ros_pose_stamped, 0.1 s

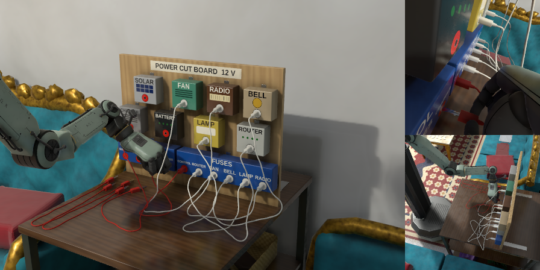R 743 -26 73, 32 -6 -95, -7 -100 4, 1, tips 23 41 128, 25 69 131, 8 54 76, -14 52 68. Base. Camera -471 -949 694, 81 50 -31, 52 -85 -1
pose: {position: {x: 0.7426, y: -0.0257, z: 0.0729}, orientation: {x: 0.986, y: -0.030, z: 0.162, w: 0.026}}
gripper: {position: 0.0009}
thumb: {thumb_x: 0.0230, thumb_y: 0.0412, thumb_z: 0.1281}
index: {index_x: 0.0245, index_y: 0.0685, index_z: 0.1313}
middle: {middle_x: 0.0080, middle_y: 0.0540, middle_z: 0.0756}
ring: {ring_x: -0.0135, ring_y: 0.0520, ring_z: 0.0675}
base: {forward: 0.0000, left: 0.0000, turn_left: 0.000}

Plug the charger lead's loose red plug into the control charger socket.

pose: {position: {x: 0.7477, y: -0.0261, z: 0.0738}, orientation: {x: 0.986, y: -0.030, z: 0.162, w: 0.026}}
gripper: {position: 0.0003}
thumb: {thumb_x: 0.0256, thumb_y: 0.0622, thumb_z: 0.1161}
index: {index_x: 0.0290, index_y: 0.0467, index_z: 0.1171}
middle: {middle_x: 0.0080, middle_y: 0.0532, middle_z: 0.0761}
ring: {ring_x: -0.0135, ring_y: 0.0521, ring_z: 0.0676}
base: {forward: 0.0001, left: 0.0000, turn_left: 0.000}
